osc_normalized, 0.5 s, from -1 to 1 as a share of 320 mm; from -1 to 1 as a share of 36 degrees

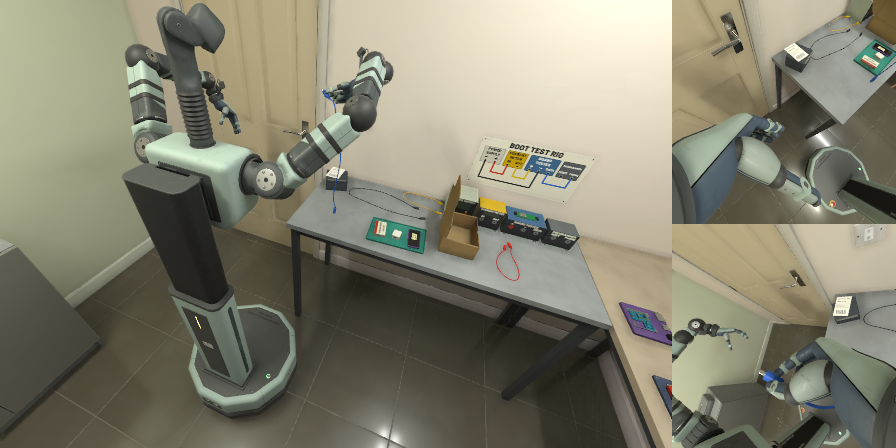R 464 -209 1384, -51 85 -16, 66 26 -70, 3, tips 13 28 104, 13 48 106, 6 38 54, -9 36 48. L 473 250 1172, -61 -42 -67, -79 23 57, 81, tips 13 10 103, 18 -89 104, 3 -89 105, -11 -90 102. Base. Camera -523 -597 1666, 73 23 -64, 36 -93 7

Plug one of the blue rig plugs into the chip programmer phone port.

[0.000, -0.004, -0.001, 0.000, 0.000, 0.000, 1.00, 0.000, 0.000, 0.000, 0.000, 0.000, 0.000, 0.000, 0.000, 0.000, 0.000, 0.000, 0.000, -0.001, -0.004, 0.001, 0.000, 0.000, 0.000, -1.00, 0.000, 0.000, 0.000, 0.000, 0.000, 0.000, 0.000, 0.000, 0.000, 0.000, 0.000, 0.000, -0.209, -0.435, -0.160]
